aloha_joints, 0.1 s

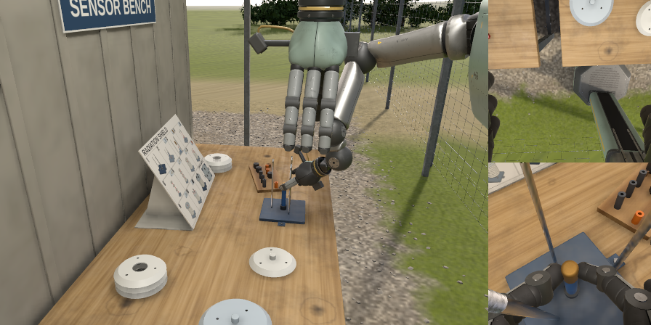R joints 77 29 -126 99 -56 -68 -84, 575 -249 103, 71 -33 -62, -41 -91 3, 8, tips 0 -13 144, 23 78 145, 0 13 146, -23 78 145. L joints 156 51 -140 113 -84 36 -134, 446 354 496, 0 -1 -100, 0 -100 1, 126, tips 0 76 145, 23 -74 147, 0 -74 147, -23 -74 147. Torso joints 939. Base. Camera 397 915 660, 25 -89 -38, -96 -27 0
[2.724, 0.888, -2.443, 1.966, -1.458, 0.631, -2.334, 1.00, 0.000, 0.076, 0.145, 0.023, -0.074, 0.147, 0.000, -0.074, 0.147, -0.023, -0.074, 0.147, 1.347, 0.499, -2.202, 1.727, -0.972, -1.195, -1.471, 0.07, 0.000, -0.013, 0.144, 0.023, 0.078, 0.145, 0.000, 0.013, 0.146, -0.023, 0.078, 0.145, 0.939, 0.000, 0.000, 0.000]

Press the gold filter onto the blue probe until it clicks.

[2.726, 0.887, -2.442, 1.964, -1.460, 0.634, -2.336, 1.00, 0.000, 0.076, 0.145, 0.023, -0.074, 0.147, 0.000, -0.074, 0.147, -0.023, -0.074, 0.147, 1.351, 0.510, -2.177, 1.743, -1.011, -1.181, -1.463, 0.00, 0.000, -0.014, 0.144, 0.023, 0.078, 0.145, 0.000, 0.012, 0.146, -0.023, 0.077, 0.145, 0.938, 0.000, 0.000, 0.000]
